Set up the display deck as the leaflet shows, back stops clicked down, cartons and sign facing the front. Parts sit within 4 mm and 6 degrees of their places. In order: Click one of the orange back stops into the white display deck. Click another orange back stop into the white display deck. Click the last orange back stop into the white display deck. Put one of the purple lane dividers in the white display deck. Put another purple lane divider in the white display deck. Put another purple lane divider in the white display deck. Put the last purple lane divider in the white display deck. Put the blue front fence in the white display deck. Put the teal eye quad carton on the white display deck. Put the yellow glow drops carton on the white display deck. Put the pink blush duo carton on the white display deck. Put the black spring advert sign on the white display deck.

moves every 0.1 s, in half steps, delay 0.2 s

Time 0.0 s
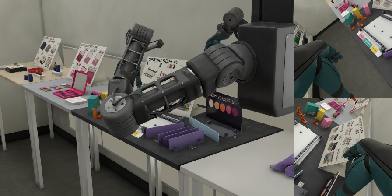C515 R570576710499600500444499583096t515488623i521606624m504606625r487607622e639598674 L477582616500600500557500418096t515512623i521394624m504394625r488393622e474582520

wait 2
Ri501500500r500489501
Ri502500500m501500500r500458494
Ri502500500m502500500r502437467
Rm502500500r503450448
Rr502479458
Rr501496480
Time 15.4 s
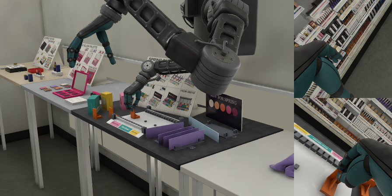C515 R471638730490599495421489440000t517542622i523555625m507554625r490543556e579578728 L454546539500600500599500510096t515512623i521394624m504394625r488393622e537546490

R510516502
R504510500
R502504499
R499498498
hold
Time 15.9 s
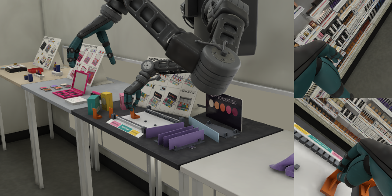C515 R471637730491599495421490440000t517542623i523555626m507554625r490543556e578578728 L454546539500600500599500510096t515512623i521394624m504394625r488393622e536546490

hold
Rt502523488
hold
Rt502518492i498490496m499491495
Rt500506498i499497499m500497499
Rt500499500i500501500m500501500
Rt500497500i500503500m500503500
Rt500495500i500505500m500505500
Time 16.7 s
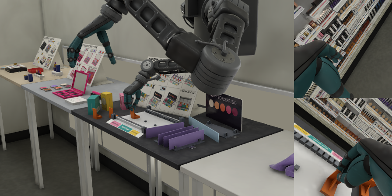C515 R471637730491600495421490440000t516541623i523555626m507554625r490543556e578578729 L454546539500600500599500510096t515512623i521394624m504394625r488393622e536546490

R500500500t499492501i500507500m500508500r500498504
Rr500499505e498504494
Ri500503500m499503500r500499505
Rr500499505
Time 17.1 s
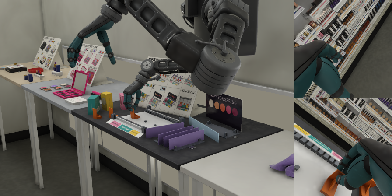C515 R471637730492600495421490440010t516535623i523560626m507560625r490543557e578578729 L454546539500600500599500510096t515512623i521394624m504394625r488393622e536546490

Rr500499504
Rr500499504
hold
hold
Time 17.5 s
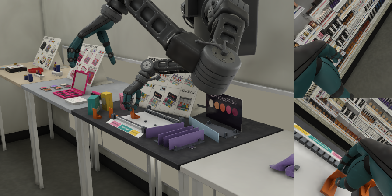C515 R471637730492600495421490440017t515531624i523563626m506563625r490541564e578578728 L454546539500600500599500510096t515512623i521394624m504394625r488393622e536546490

R493480503t500498500i501501500m500502500
R480462508
R447456518501498497500i500501500
R416464528502498495500
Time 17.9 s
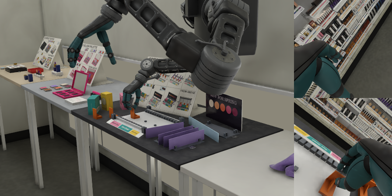C515 R470634730492600495421490440019t515530624i524564626m506564625r490540566e578578729 L454546539500600500599500510096t515512623i521394624m504394625r488393622e536546490

R393476534502496495500
R387488536502496495500
R385496537503496497500
R386498539503498497500
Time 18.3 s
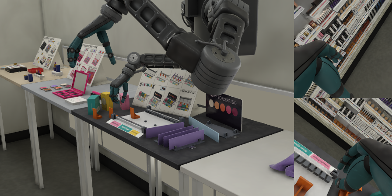C515 R452628736495600496422494438021t515529624i523564626m506565625r490540566e562578737 L454546539500600500599500510096t515512623i521394624m504394625r488393622e536546490

R393504536503498497500
R405508531503498497500
R430518520503498497500
R460524512
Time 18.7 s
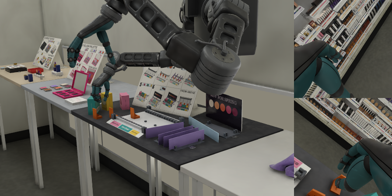C515 R430629744499600497423497436021t515529624i523564626m506565625r490540566e536575741 L454546539500600500599500510096t515512623i521394624m504394625r488393622e536546490

R484520504
hold
hold
hold
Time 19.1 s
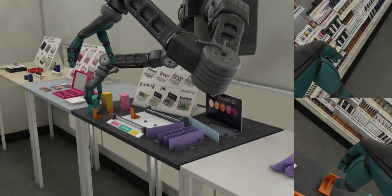C515 R422632747500600498424499435021t515529624i523564626m506565625r490540566e522573739 L454546539500600500599500510096t515512623i521394624m504394625r488393622e536546490

R498518494501500502500
R496536491
R499542492
R498534496
R500520500
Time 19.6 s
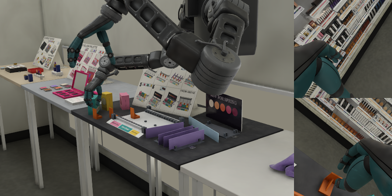C515 R421636746499600499424498435021t515529624i523564626m506565625r490540566e522574738 L454546539500600500599500510096t515512623i521394624m504394625r488393622e536546490

hold
hold
hold
Rt500505500i500494500m500495500
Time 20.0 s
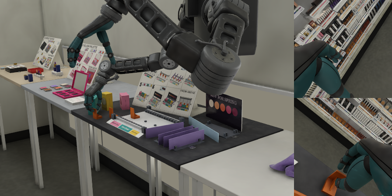C515 R421641745499600499424498435021t515529624i523564626m506565625r490540566e521575736 L454546539500600500599500510096t515512623i521394624m504394625r488393622e536546490

hold
Ri500494500m500495500
Rt500504500i500494500m500495500
Rt500504500i500494500m500495500
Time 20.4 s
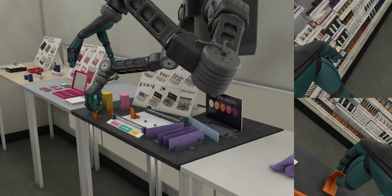C515 R421641745499600499424498435012t515533624i523559626m506560625r490540566e521575736 L454546539500600500599500510096t515512623i521394624m504394625r488393622e536546490

Rt500504500i500493499m500495500
Rt500504500m500495500
Rt500501500i500498500m500499500
Rt500507498i499497499m500498498r500500499
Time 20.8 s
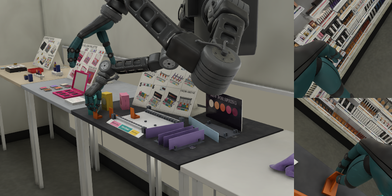C515 R421641745499600499424498435002t515537625i524553626m506555626r490540566e521575736 L454546539500600500599500510096t515512623i521394624m504394625r488393622e536546490

Rt501513495i498494497m500496496r500500497
R500496500t502516494i498492497m500493496
R498480501r500500497
R500458500i498491497m499493497r500500497
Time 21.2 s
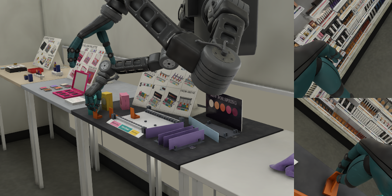C515 R421641745499600499424498435000t515538624i524552625m506554625r490541564e521575736 L454546539500600500599500510096t515512623i521394624m504394625r488393622e536546490

R504432498
R513414495r500500497
R530412483
R551422472500502500500r500501497
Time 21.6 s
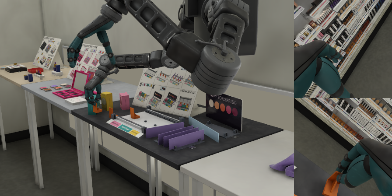C515 R422630745499600499424498435000t515539624i524552626m506554625r490541561e523574739 L454546539500600500599500510096t515512623i521394624m504394625r488393622e536546490

R576446458499504498500e586506514
R591468449499504498500
R600486443499504498500r500501498
R603496444499504498500
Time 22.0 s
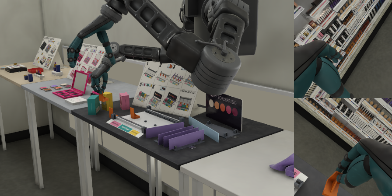C515 R434615738499600499422499437000t515539624i524552626m506554625r490541558e537573744 L454546539500600500600500510096t515512623i521394624m504394625r488393622e537546490

R604500444499504498500
R604502442499506498500
R602504443499506498500
R598508444499504498500e601500452
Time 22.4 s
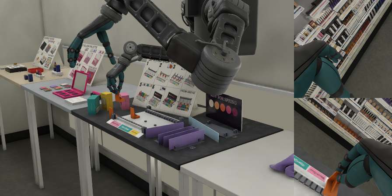C515 R456614726499600500420499440000t515539624i524552626m506554625r490542556e559575741 L454546539500600500600500510096t515512623i521394624m504394625r488393622e537546490

R591520449500504500500
R581536455
R562554466499502498500
R540566477499502498500
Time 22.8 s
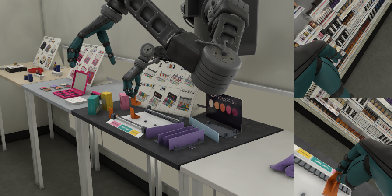C515 R476617715499600500418499443000t515539624i524552626m506554625r490542556e581575731 L454546539500600500599500510096t515512623i521394624m504394625r488393622e537546490

R521562487
R508550494
R502528499
hold
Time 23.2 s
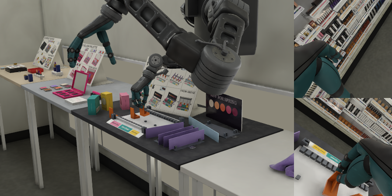C515 R483629711500600500417500444000t515539624i524552626m506554625r490542556e590574723 L454546539500600500599500510096t515512623i521394624m504394625r488393622e537546490

hold
Rm500494498r500501500
hold
R499504503496504502500
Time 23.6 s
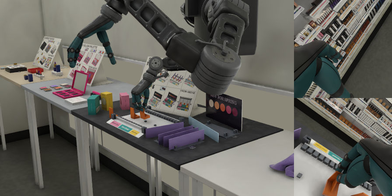C515 R484632710500600500417500444000t515539624i524552626m506554625r490542556e590574722 L454546539500600500599500510096t515512623i521394624m504394625r488393622e536546490

R500508504494506502500
R502510506493508503500
R502510504493508503500
R502512504493508503500
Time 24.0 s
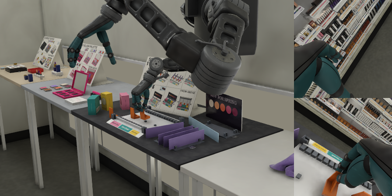C515 R483633711499600497416498446000t515539624i524552626m507554625r490543556e591574722 L454546539500600500599500510096t515512623i521394624m504394625r488393622e537546490

R501512502494506502500
R501512502
R500512500
hold
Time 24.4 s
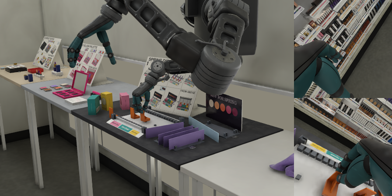C515 R484635712497600493413493451000t515539624i524552626m507554625r490543556e592575719 L454546539500600500599500510096t515512623i521394624m504394625r488393622e537546490

hold
R500500500
hold
R500502500t503518493i497489495m499492496
R503506501t504525489i496486493m499489494
R506510504t505526488i496486493m498488494
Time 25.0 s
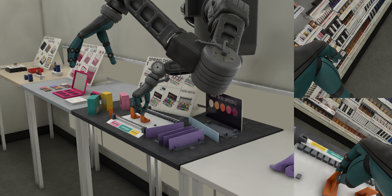C515 R484636711497600493413493451000t515539624i524552626m507554625r490543556e592575719 L454546539500600500599500510096t515512623i521394624m504394625r488393622e537546490

R507514506t505527488i496485494m498488494
R509518505i496484493
R511522506
R514526507
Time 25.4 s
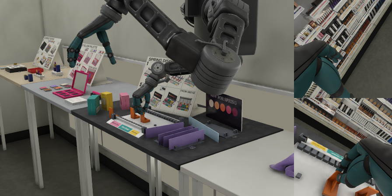C515 R484637712496600492413493451000t516540624i525552626m505554625r490543556e592575719 L454546539500600500599500510096t515512623i521394624m504394625r488393622e537546490

Rt504525488i501484493m500486493
R510524509501502497500
hold
R512522504
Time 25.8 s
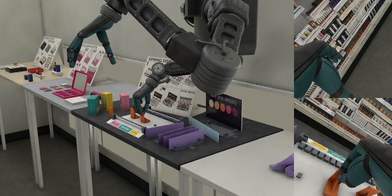C515 R484638712495600492414492450000t515541623i520553626m505554625r490543556e593575719 L454546539500600500599500510096t515512623i521394624m504394625r488393622e537546490

hold
R510514502
R506508500
R502502499
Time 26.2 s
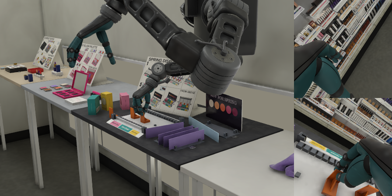C515 R483638712495600492413492451000t518541623i528552626m506554625r490543556e593575718 L454546539500600500599500510096t515512623i521394624m504394625r488393622e537546490

R497498499
Ri492486494
hold
hold
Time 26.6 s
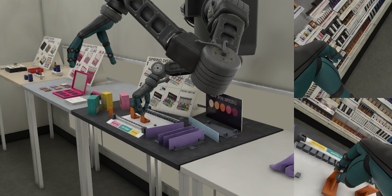C515 R483637712496600492413493451000t518540623i528552626m506554625r490543556e592575719 L454546539500600500600500510096t515512623i521394624m504394625r488393622e536546490

hold
Rt502520492i497489496m500490495
Rt500507498i499496499m500496499
Rt500499500i500501500m500501500
Rt500497500i500503500m499503500
Rt500496499i500505499m499505499
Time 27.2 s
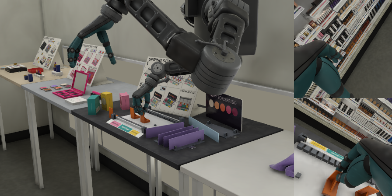C515 R483637712497600492413493451000t517539624i524553626m506554626r490543556e592575719 L454546539500600500599500510096t515512623i521394624m504394625r488393622e536546490

Rt499491500i500512500m500508499r500498504
Ri500509500r500499505
Rt499497501i499505500m501503500r500499505
Ri499500499r500499505
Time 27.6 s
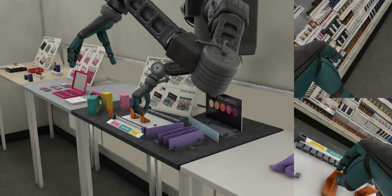C515 R483637712496600492413493451014t516532624i524562626m505561625r490542558e592575719 L454546539500600500599500510096t515512623i521394624m504394625r488393622e536546490

Rr500499505
Ri500499500r500499504
hold
hold
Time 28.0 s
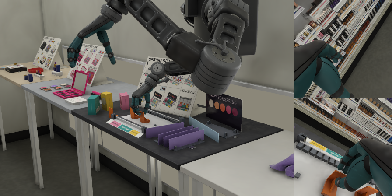C515 R483637712496600492413493451017t515531624i523563625m506563625r490541565e592575719 L454546539500600500599500510096t515512623i521394624m504394625r488393622e536546490

R493480505499498498500t500498500i500502500m500502500e493502505
R483460516497498497500
R455456538493494494500
R430466561489490489500
R410478576488488488500
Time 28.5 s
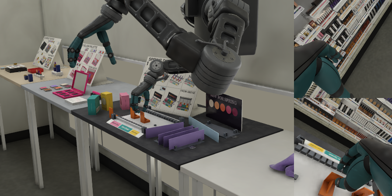C515 R482633713497600491413493451019t515530624i523564626m506564625r490540566e590575721 L454546539500600500599500510096t515512623i521394624m504394625r488393622e537546490

R405490583486488486500
R405498583486486486500
R404498581488486486500
R409504577489488485500
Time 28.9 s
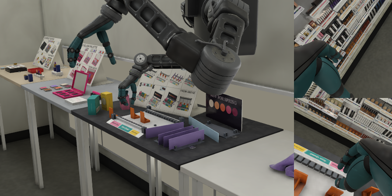C515 R465629728507598483417496444021t515529624i524565626m506565625r490540566e568577736 L454546539500600500599500510096t515512623i521394624m504394625r488393622e537546490

R421512570490490487500
R445520551492494492500
R467526529496498495500
R488522512
